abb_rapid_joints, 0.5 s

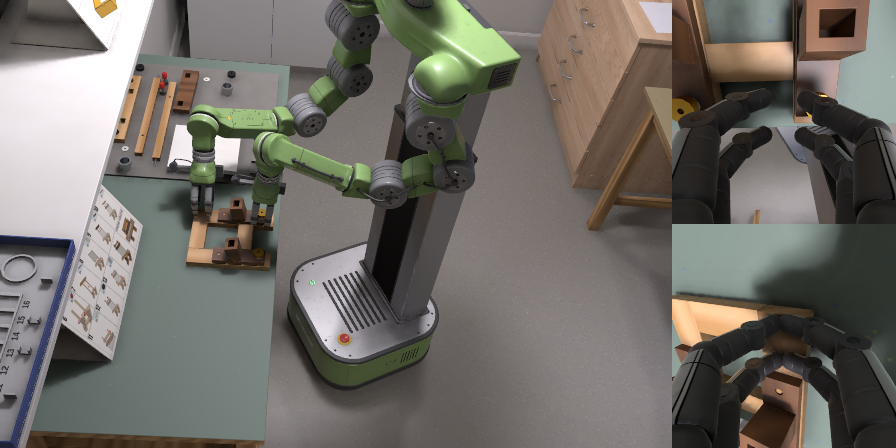R joints -1 -5 40 74 160 120 -99, 539 -100 33, 18 37 -91, -40 -82 -41, 0, tips 18 -9 145, 18 4 145, -18 5 144, -18 -8 146. L joints -29 -31 79 64 129 136 -142, 412 13 76, 7 -4 -100, -49 -87 0, 20, tips 18 18 147, 18 -18 147, -18 -18 147, -18 18 147. Torso joints 692. Base. Camera 945 1208 1579, -36 -55 -76, -89 44 10
T_ROB_R: MoveAbsJ [-0.8,-4.7,40.1,74.1,160.5,120.1,-98.8], vmax, fine, tool0;
T_ROB_R: g_MoveTo 0.0;
T_ROB_R: Set_thumb [18.2,-8.8,145.2];
T_ROB_R: Set_index [18.4,4.1,144.7];
T_ROB_R: Set_middle [-18.4,5.2,144.1];
T_ROB_R: Set_ring [-18.4,-7.7,145.9];
T_ROB_L: MoveAbsJ [-29.1,-31.1,78.5,64.4,128.8,136.3,-141.7], vmax, fine, tool0;
T_ROB_L: g_MoveTo 20.1;
T_ROB_L: Set_thumb [18.3,18.1,146.6];
T_ROB_L: Set_index [18.4,-18.0,146.8];
T_ROB_L: Set_middle [-18.4,-18.1,146.8];
T_ROB_L: Set_ring [-18.4,18.0,146.5];
Set_torso [692.3];
Set_base [0.0,0.0,0.0];

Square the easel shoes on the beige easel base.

T_ROB_R: MoveAbsJ [-0.8,-4.7,39.9,73.9,160.7,119.8,-98.7], vmax, fine, tool0;
T_ROB_R: g_MoveTo 0.5;
T_ROB_R: Set_thumb [18.2,-6.3,144.5];
T_ROB_R: Set_index [18.4,4.4,145.4];
T_ROB_R: Set_middle [-18.4,5.5,145.0];
T_ROB_R: Set_ring [-18.4,-3.6,144.4];
T_ROB_L: MoveAbsJ [-24.3,-29.8,75.6,67.1,127.8,138.2,-126.9], vmax, fine, tool0;
T_ROB_L: g_MoveTo 19.7;
T_ROB_L: Set_thumb [18.8,17.4,147.0];
T_ROB_L: Set_index [18.4,-18.1,146.8];
T_ROB_L: Set_middle [-18.4,-17.6,147.1];
T_ROB_L: Set_ring [-18.4,18.1,146.5];
Set_base [0.0,-0.1,0.0];
